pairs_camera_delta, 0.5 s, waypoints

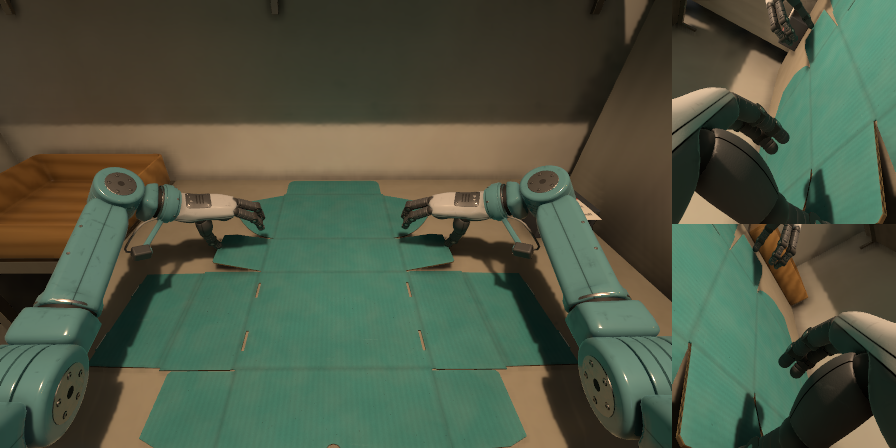R 187 14 653, -24 48 85, -91 -41 -3, 80, tips 18 -5 124, 21 91 125, 4 91 125. L -198 18 649, 23 48 85, -91 41 1, 80, tips 18 4 124, 21 -91 125, 4 -91 125. Base. Head 0 36. Camera 450, 0 -81 -58

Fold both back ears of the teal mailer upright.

R: position x=-22 y=-35 z=-25 rotation rx=-0.1 ry=-0.4 rz=+0.4 grip=-17 thumb thumb_x=+0 thumb_y=+17 thumb_z=+1 index index_x=+0 index_y=+0 index_z=+1 middle middle_x=+0 middle_y=+0 middle_z=+0 | L: position x=+22 y=-35 z=-25 rotation rx=-0.1 ry=+0.4 rz=-0.5 grip=-15 thumb thumb_x=+0 thumb_y=-16 thumb_z=+1 index index_x=+0 index_y=+0 index_z=+1 middle middle_x=+0 middle_y=+0 middle_z=+0 | base forward=+0 left=+0 turn_left=+0.0 | head pan=+0.0 tilt=+0.1
